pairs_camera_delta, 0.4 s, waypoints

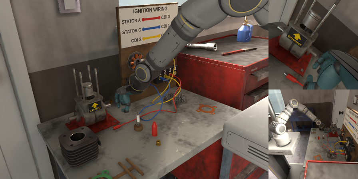R -48 75 780, -13 92 37, -53 -38 76, 10, tips 14 23 90, 14 56 92, 6 36 62. Base. Camera 440, -5 -92 -39

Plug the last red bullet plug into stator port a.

position x=-12 y=+73 z=+21 rotation rx=-0.4 ry=-0.1 rz=-0.5 thumb thumb_x=+0 thumb_y=+0 thumb_z=+0 index index_x=+0 index_y=+0 index_z=+0 middle middle_x=+0 middle_y=+1 middle_z=+0 | base forward=+0 left=+0 turn_left=+0.0
